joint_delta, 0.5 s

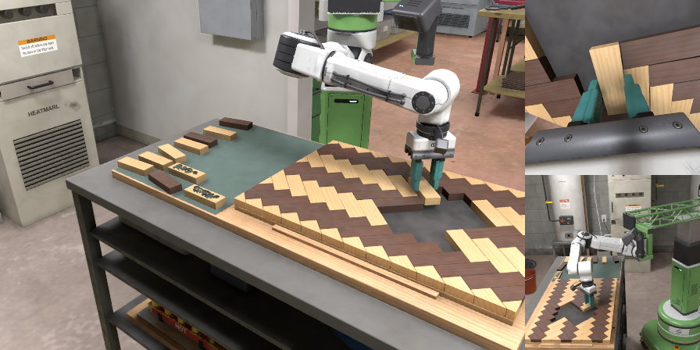R joints 27 106 -98 95 -75 81 51, 776 180 77, 0 0 -100, 25 -97 0, 34. Torso joints 325. Base. Camera 1833 -21 618, -88 -15 -45, -16 99 -2

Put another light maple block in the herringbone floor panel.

R502494494507492493504512 B500500500
